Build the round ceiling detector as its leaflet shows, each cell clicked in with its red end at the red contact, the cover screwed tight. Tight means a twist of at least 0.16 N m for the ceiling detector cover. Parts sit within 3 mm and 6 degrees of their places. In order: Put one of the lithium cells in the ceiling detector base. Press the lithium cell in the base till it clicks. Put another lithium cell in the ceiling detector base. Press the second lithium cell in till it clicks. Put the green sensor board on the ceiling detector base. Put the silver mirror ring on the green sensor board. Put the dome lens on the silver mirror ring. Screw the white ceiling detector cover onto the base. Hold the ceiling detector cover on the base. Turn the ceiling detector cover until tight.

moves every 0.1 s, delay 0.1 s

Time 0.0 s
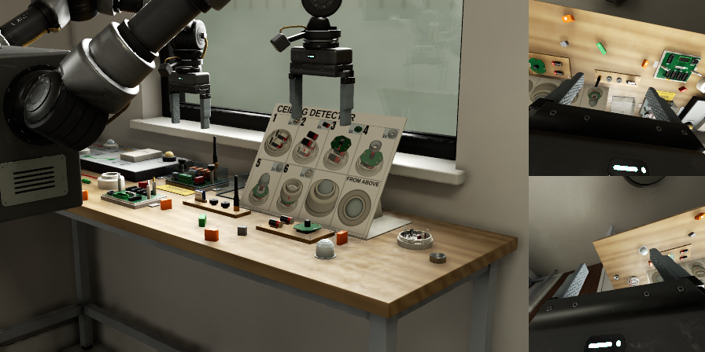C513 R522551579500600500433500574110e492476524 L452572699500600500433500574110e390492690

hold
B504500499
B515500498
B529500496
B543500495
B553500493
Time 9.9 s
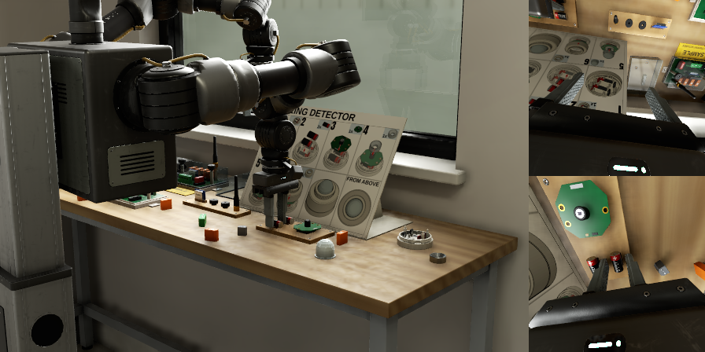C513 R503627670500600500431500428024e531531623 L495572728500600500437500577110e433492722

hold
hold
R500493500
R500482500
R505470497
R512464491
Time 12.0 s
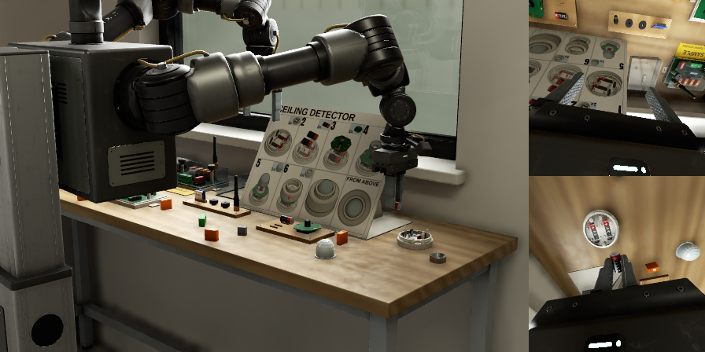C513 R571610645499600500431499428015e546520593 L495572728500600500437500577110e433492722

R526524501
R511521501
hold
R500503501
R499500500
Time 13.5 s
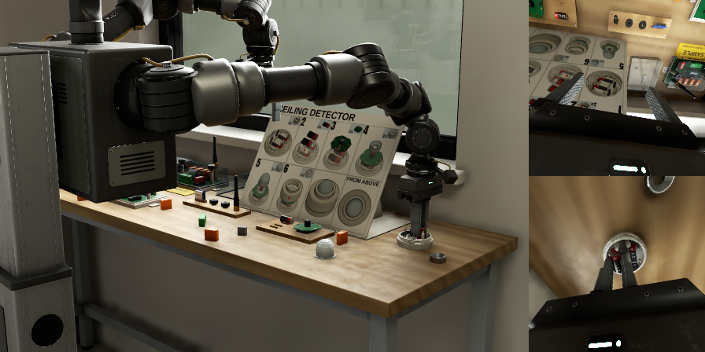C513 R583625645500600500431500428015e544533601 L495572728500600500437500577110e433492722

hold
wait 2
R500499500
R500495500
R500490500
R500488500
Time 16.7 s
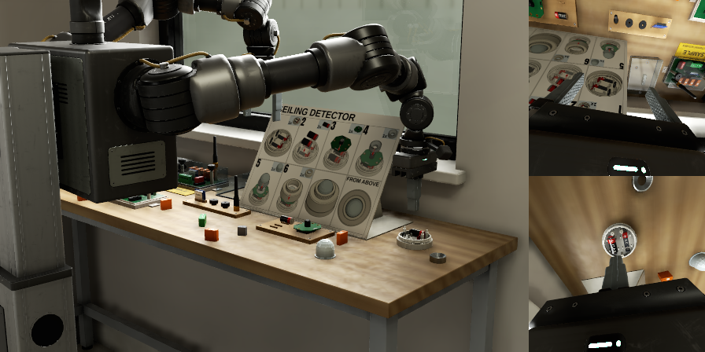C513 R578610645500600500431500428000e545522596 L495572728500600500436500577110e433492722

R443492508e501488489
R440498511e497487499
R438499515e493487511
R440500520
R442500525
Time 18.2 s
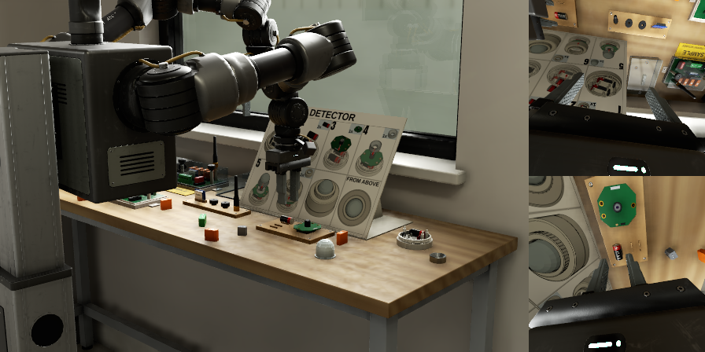C513 R511616677500600499430499428032e528523624 L495572728500600500437500577110e433492722

hold
hold
hold
R500507499500499500500
R499514499
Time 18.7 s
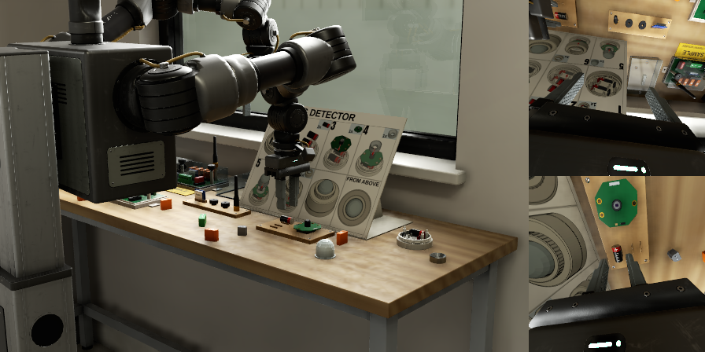C513 R511618677500600500431500428032e528524624 L495572728500600500437500577110e433492722

R498519499
R499519499
R500514499
R500509499
hold
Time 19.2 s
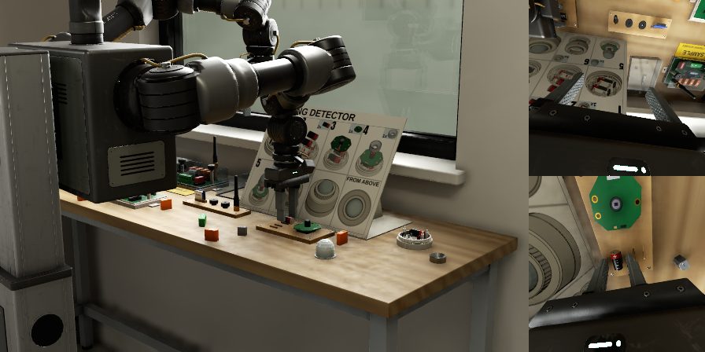C513 R510626677500600500431500427032e529530625 L495572728500600500437500577110e433492722

hold
hold
R500500500500500500468
hold
R500500500
hold
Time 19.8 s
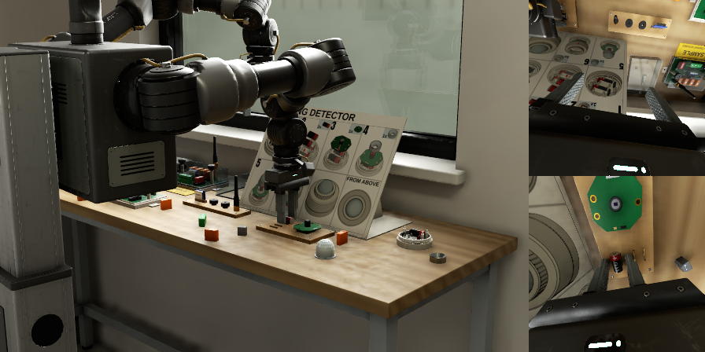C513 R510627677500600500431500427022e529531625 L495572728500600500437500577110e433492722

hold
hold
R500493500
R500481499
R505469494
R513463486
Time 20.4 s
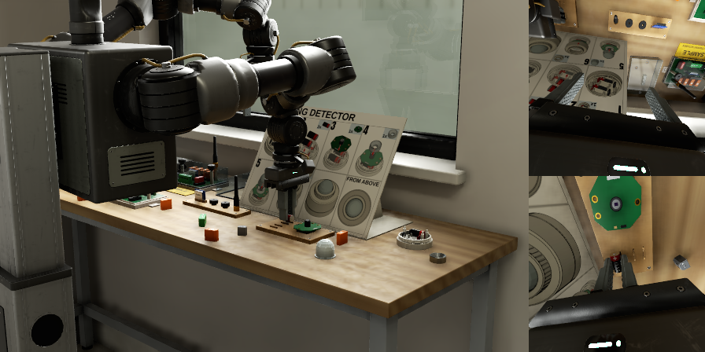C513 R510624677500600500431500427015e529529625 L495572728500600500437500577110e433492722

R523465475e517470470
R533474465500500500500
R540485458
R544494456
R547499458
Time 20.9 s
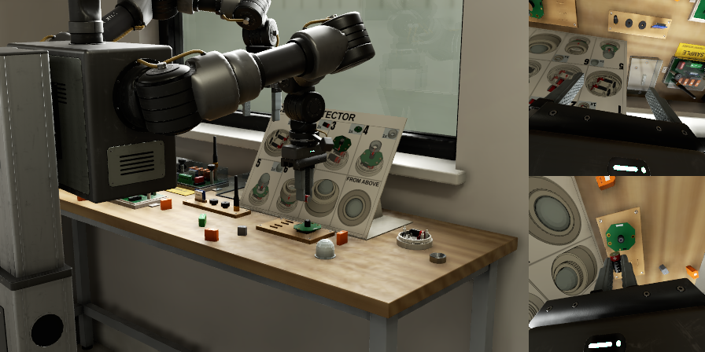C513 R522610664500600500431500427015e537517610 L495572728500600500437500577110e433492722

R551500462
R553500468e513498465
R556500473e509497472
R558500479
R561500483
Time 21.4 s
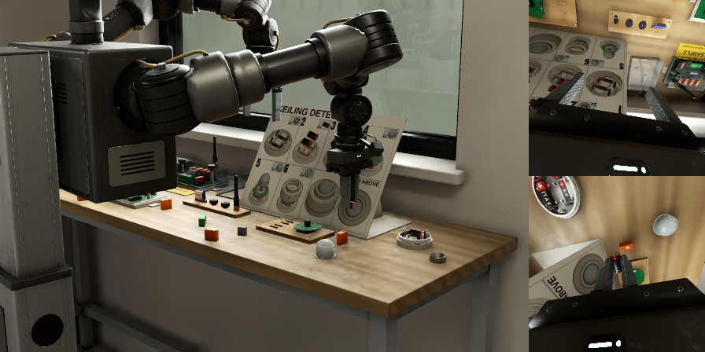C513 R547610647500600500431500427015e546517590 L495572728500600500437500577110e433492722

R559504487
R558510488500501499500
R546517491
R528522495
R512520498
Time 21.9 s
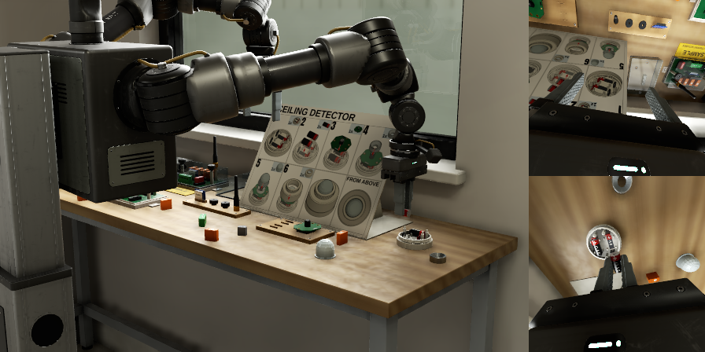C513 R575613640499600500431500428015e547521589 L495572728500600500437500577110e433492722

R503511500
hold
R499500501
hold
hold
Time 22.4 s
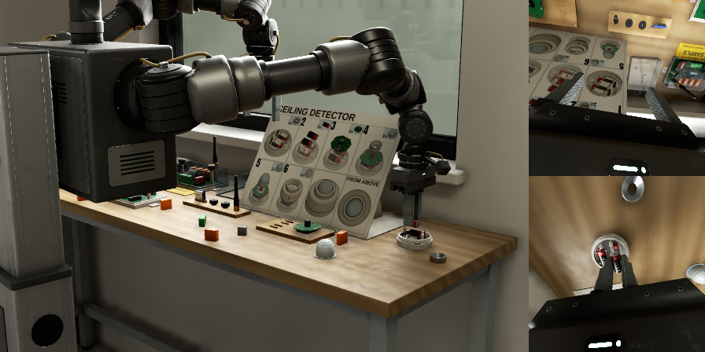C513 R578618639500600500431500428015e547525590 L495572728500600500437500577110e433492722

R499506499
R498511499
R499515499
R500513500500499500500e502513499
R500510500
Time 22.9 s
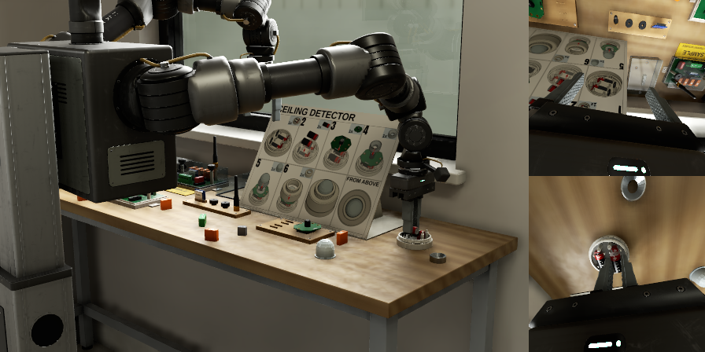C513 R578623639500600500431500428015e548528590 L495572728500600500437500577110e433492722

R500507499500500500510
R500503500500500500504
hold
hold
R500499500
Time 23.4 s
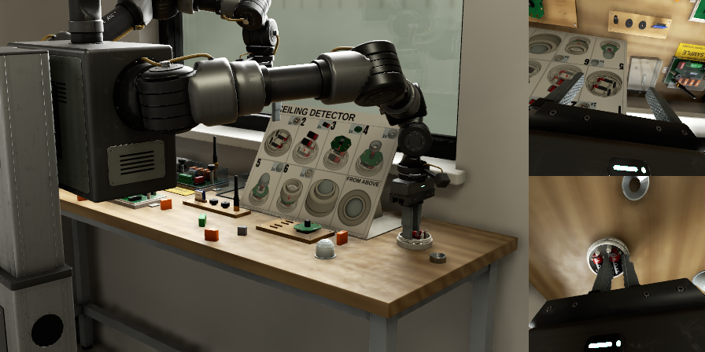C513 R577625639500600500431500427019e548531591 L495572728500600500437500577110e433492722

R500495500
R500490500
R500488500
R500489500
R500493500
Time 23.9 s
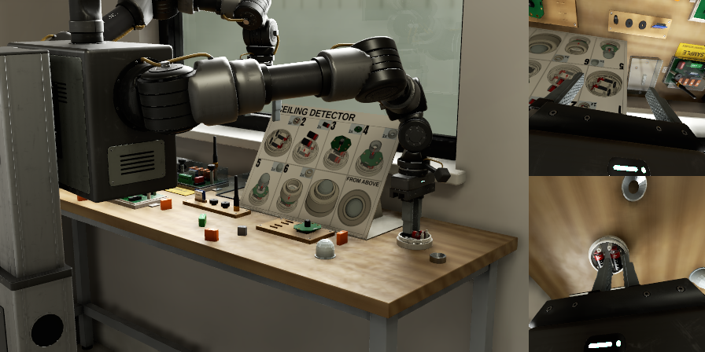C513 R578622639500600500431500427019e548529590 L495572728500600500437500577110e433492722

hold
hold
R500500500500500500481
hold
hold
hold
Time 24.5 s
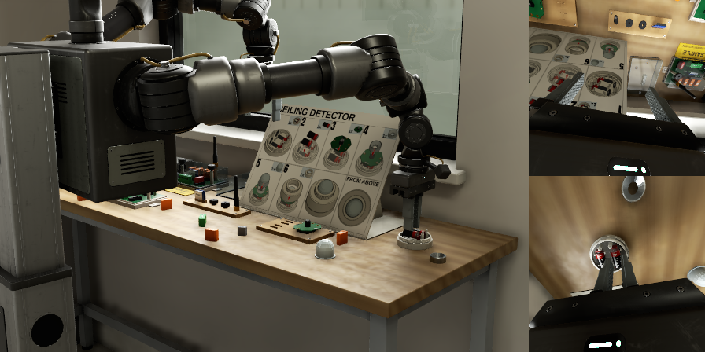C513 R578620639500600500431500427008e548528590 L495572728500600500437500577110e433492722

R499501500
R499505500
R500508500
R500510500
R500511499
